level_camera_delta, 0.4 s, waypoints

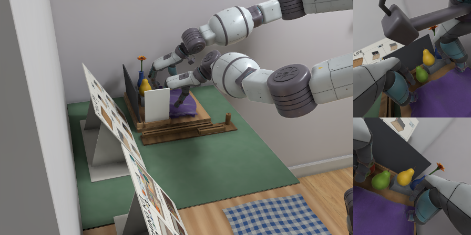R -54 734 1512, -5 98 17, -100 -6 5, 31, tips 21 33 153, 30 84 155, 6 84 155. L -13 733 1343, -23 96 14, 97 21 13, 23, tips 21 -36 153, 30 -79 154, 6 -79 154. Base. Camera 807, 0 51 86, 100 -1 0

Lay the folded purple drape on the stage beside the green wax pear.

R501484500500500500501t500500500i500500500m500500500 L501485501500500500501t500501500i500500500m500500500 B500500500
